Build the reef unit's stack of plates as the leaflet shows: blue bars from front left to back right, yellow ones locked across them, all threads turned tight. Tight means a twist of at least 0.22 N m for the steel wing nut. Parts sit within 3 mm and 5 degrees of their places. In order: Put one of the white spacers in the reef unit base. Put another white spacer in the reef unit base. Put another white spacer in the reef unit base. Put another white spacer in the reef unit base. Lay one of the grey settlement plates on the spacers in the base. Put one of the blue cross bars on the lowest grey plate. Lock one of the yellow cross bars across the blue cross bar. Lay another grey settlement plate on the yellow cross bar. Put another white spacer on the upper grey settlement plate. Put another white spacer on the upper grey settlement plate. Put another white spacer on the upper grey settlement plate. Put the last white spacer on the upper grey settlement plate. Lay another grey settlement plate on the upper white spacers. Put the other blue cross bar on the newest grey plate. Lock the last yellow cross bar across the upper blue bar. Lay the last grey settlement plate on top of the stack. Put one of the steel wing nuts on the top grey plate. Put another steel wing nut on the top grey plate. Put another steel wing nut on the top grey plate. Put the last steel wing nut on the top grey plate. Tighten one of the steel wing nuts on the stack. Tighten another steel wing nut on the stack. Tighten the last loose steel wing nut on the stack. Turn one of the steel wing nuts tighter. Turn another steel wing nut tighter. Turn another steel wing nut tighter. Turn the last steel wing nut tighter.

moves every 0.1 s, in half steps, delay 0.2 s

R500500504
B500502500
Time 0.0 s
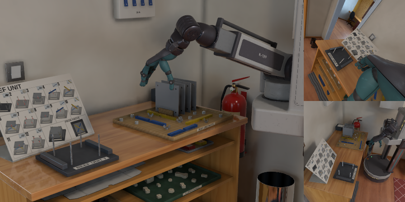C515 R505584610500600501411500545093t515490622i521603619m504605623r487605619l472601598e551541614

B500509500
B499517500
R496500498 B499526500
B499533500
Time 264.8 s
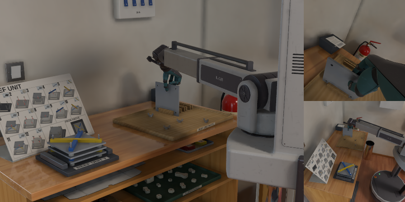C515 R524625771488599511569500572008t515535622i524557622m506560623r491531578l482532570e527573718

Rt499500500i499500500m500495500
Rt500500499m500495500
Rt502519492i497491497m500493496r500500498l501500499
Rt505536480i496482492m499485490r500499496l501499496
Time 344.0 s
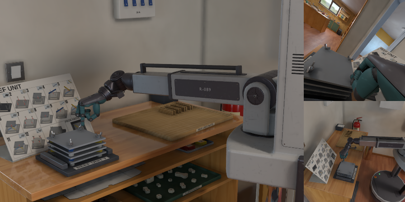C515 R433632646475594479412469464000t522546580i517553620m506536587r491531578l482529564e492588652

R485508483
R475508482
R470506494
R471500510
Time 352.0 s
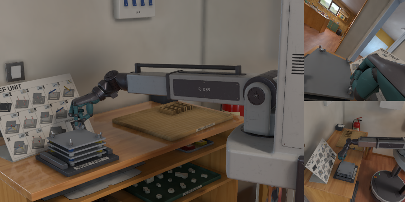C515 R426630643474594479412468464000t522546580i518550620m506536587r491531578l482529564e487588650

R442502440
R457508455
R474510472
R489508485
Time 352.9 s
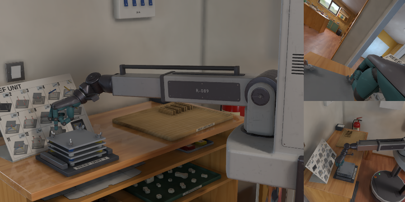C515 R411629627474594479412468464000t522546580i518550620m506536587r491531578l482529564e472586637

R504520502
R502518498500500500500
R501512488
R498504476
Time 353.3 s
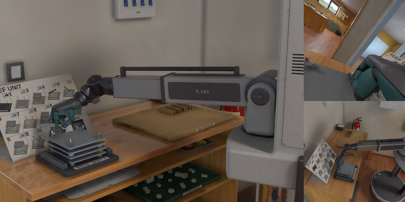C515 R411632628474594478412468465000t522546580i518551620m506536587r491531578l482529564e473589637

R490500475
R479500480
R473500492
R470500504i500503501
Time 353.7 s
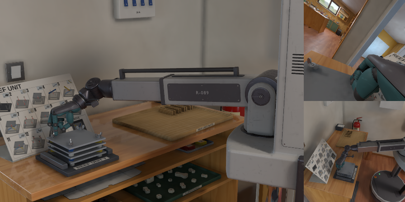C515 R410634624474594478412468465000t522545580i518549619m506536587r491531578l482529564e472590634

R475500516
R484500527
R497500534
R509500537
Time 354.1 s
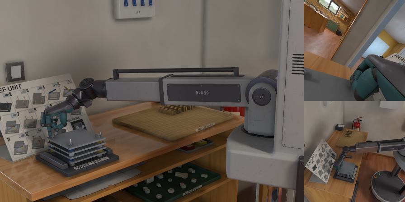C515 R404634623475594478412468465000t522545580i519547618m506536587r491531578l482529564e466591634

R522500530
R531500518
R534500505i500497499
R533500492
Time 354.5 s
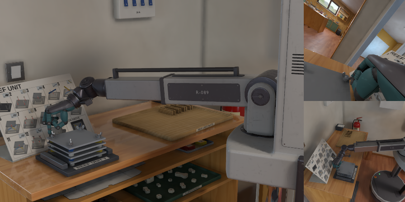C515 R404634630475594478412468465000t522546580i518552620m506536587r491531578l482529564e466591640

R528500480
R518500471i500497499
R502500468
R490500469
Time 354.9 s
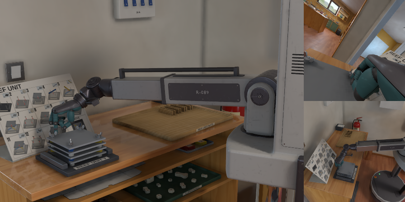C515 R411634629474594479412468465000t522546580i517553620m506536587r491531578l482529564e472591638

R480500476i500501500
R471500486
R470500500
R471500512i499505502
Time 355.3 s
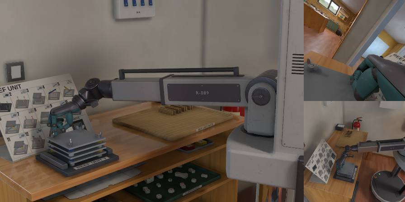C515 R409634623474594478412468465000t522546580i518547618m506536587r491531578l482529564e471591633

R480500525
R489502533
R505502536
R518500533
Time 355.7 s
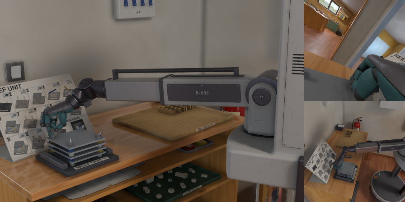C515 R404634625475594478412468465000t522546580i518547618m506536587r491531578l482529564e465591635

R526500522
R533500511
R534500497
R529500484i501496499
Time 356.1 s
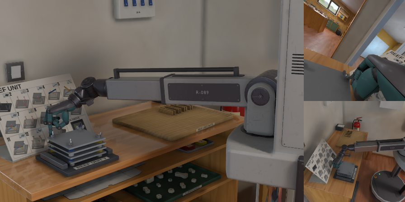C515 R406635631474594478412468465000t522546580i517553620m506536587r491531578l482529564e467591640

R518500473
R507500466i501498499
R494500469
R486500477i500501500
